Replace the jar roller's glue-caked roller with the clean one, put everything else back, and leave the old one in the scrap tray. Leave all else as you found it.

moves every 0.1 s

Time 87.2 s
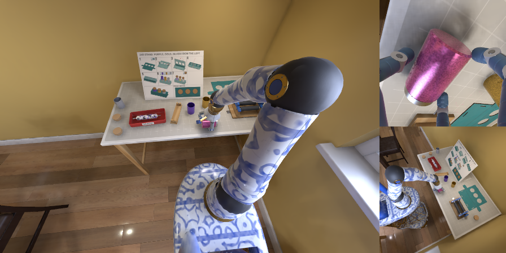C555 R530650367497596527491473596079t500453647i541524647m459524647e546533294

Rt500512500i490494500m510494500
Rt500502499i499499499m502498499
Rt500505498i497496498m505495498
Rt500508498i494494498m508492498
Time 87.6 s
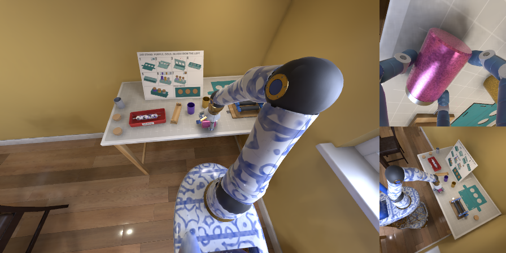C555 R530650367497596527492473596072t500455647i537522647m463523646e546533294

Ri494495499
R500499500t500510498
Rt500509499m507492499
hold
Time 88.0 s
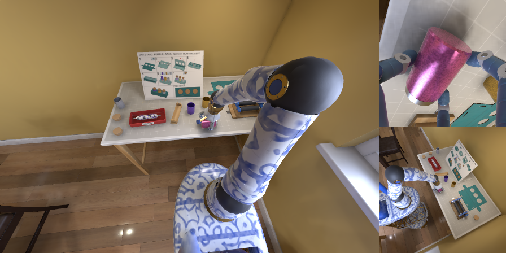C555 R530650367497596527491473596069t500455647i534521646m464522646e546533294

hold
R501485500i497496499m506491498
R502471501
R509461504
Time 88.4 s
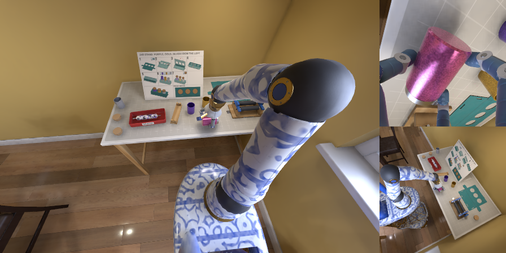C555 R530642367498596528492472596068t500455647i534520646m464522646e545531289

R517459509499501500500i499496499m505490498
R528463514
R536471517499501499500
R542483520e520505509
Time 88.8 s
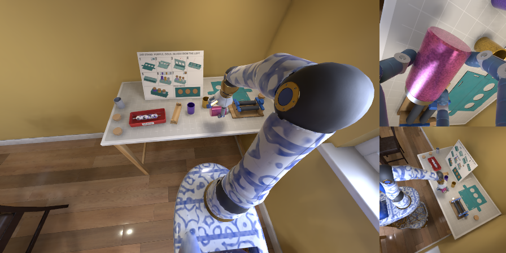C555 R543628374499596526493474596068t500454647i534520646m464521646e545530284

R545492522
R547497523500501500500t500510498i500496500
R546499522
R547499522500501499500
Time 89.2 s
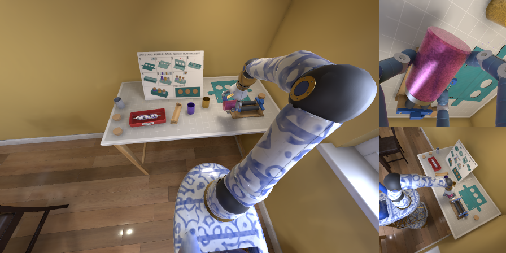C555 R563627383498597525493474596069t500454647i534520646m464521646e557534291

R547499522500501499500
R546500522500502499500
R547500522
R546501522500501499500
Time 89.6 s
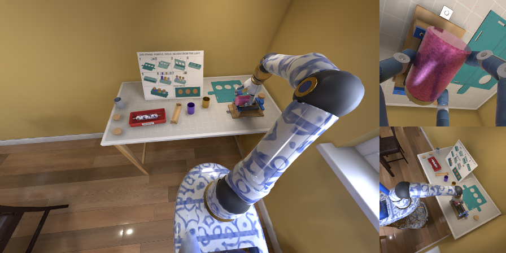C555 R584627393499597524495476597069t500454647i534520646m464521646e568541299

R544504521
R530514515500501499500
R514522507e512514510
R504522503e508509505
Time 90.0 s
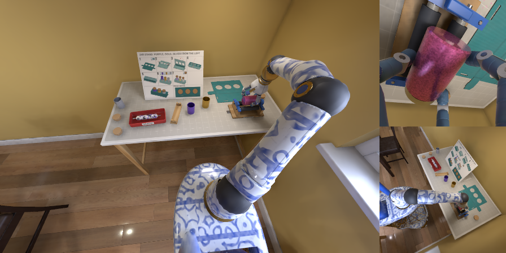C555 R595634398500597524496476597069t500454647i534520646m464521646e576550306

R501518500
R499510500
hold
hold
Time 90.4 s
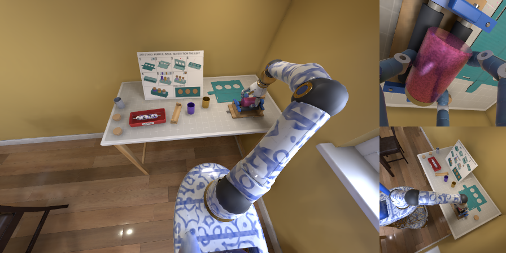C555 R595637398501597524496476597068t500455646i534520646m464521646e577551307

R500500500
hold
hold
hold
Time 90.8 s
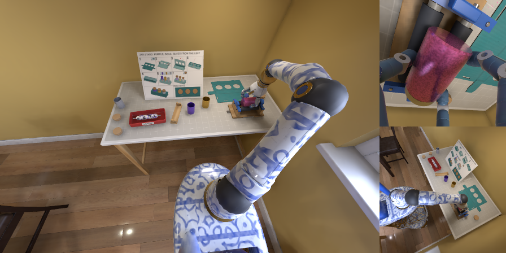C555 R595637398500597524496476597068t500455646i534520646m464521646e577551307

R500500500
hold
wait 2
Rt500507499i500497500m504494499
Rt500502500i500499500m501498500
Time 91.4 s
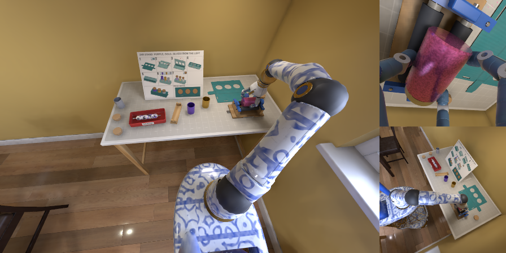C555 R595637398500597524496476597069t500455646i535520646m464521646e577551307

Rt500499500i501500500m499500500
Rt500499500i501501500m499500500
Rt500498500i502501500m498500500
Rt500498500i503501500m497501500
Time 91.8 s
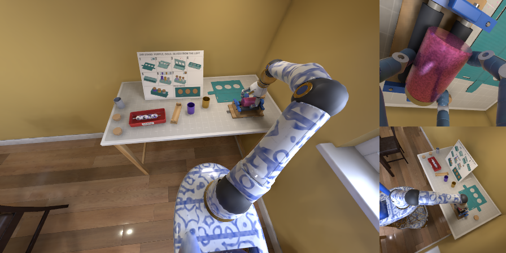C555 R595637398500597524496476597073t500452646i536522646m462522647e577551307

Rt500494500i508504500m493503500
Rt500496500m494503500
Rt500499500i506503500
hold
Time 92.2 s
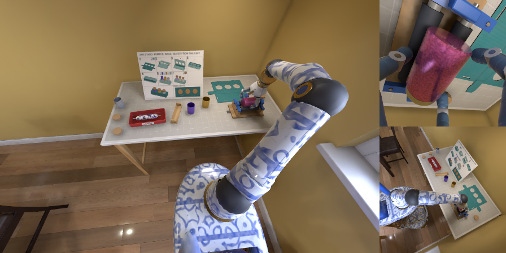C555 R595637398501597524496476597085t500449646i543525646m456525647e577551307

hold
hold
R499486496
R498474492503500500500
R499472491513499501500
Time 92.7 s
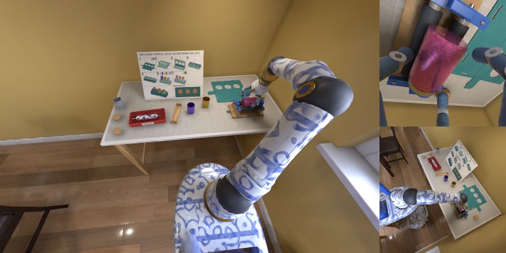C555 R595631396501597526496474596085t500449646i544526646m456525647e575548304

R501476493524498503500
R501478494530498504500
R501479496531498504500
R502477497529498503500
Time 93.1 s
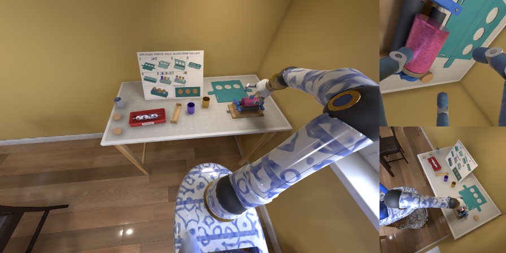C555 R595621395495579561495438579085t500449646i544526646m456525647e578541284

R503473497525498502500
R503470498516498501500
R502471500
R500482501
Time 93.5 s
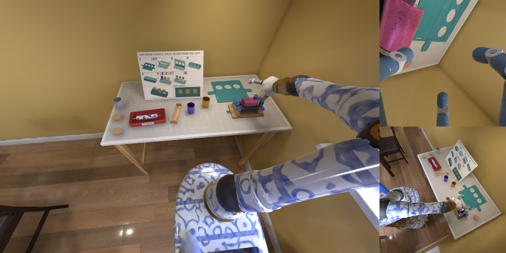C555 R595608395493562578494422562085t500449646i544526646m456525647e583542271

hold
hold
hold
hold
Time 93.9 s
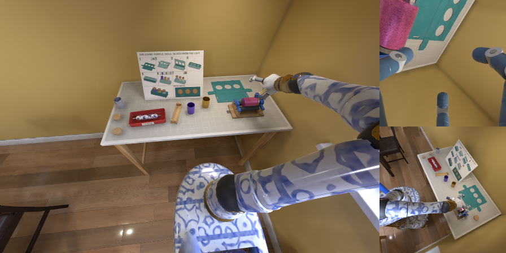C555 R595607395492562578495421562085t500449646i544526646m456525647e583542271

hold
hold
hold
hold
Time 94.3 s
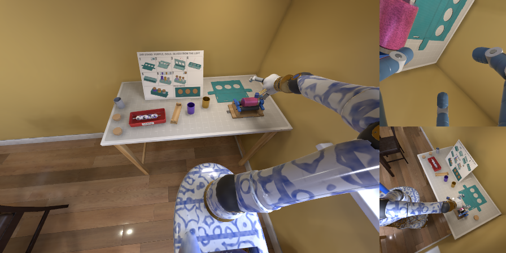C555 R595607395492562578495421561085t500449646i544526646m456525647e583542271

hold
hold
hold
hold
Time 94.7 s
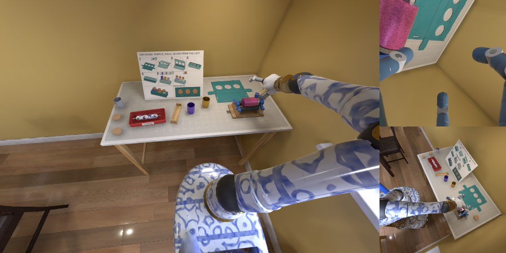C555 R595607395492562578495421561085t500449646i544526646m456525647e583542271

done
